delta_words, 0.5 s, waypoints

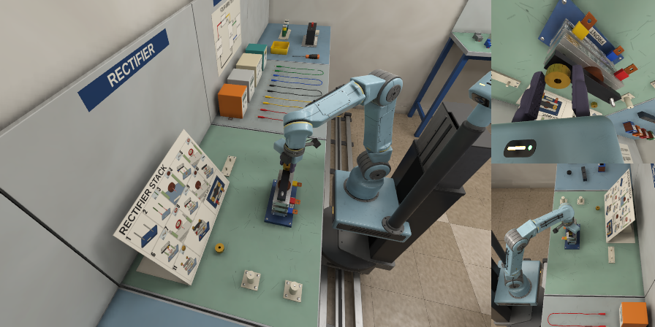R 145 652 590, 0 100 0, 62 0 -79, 38. Base. Camera 1684, -2 73 69, 100 3 0

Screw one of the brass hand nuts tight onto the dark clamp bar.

R right 6 away 16 ccw 55 close 1 B500500500
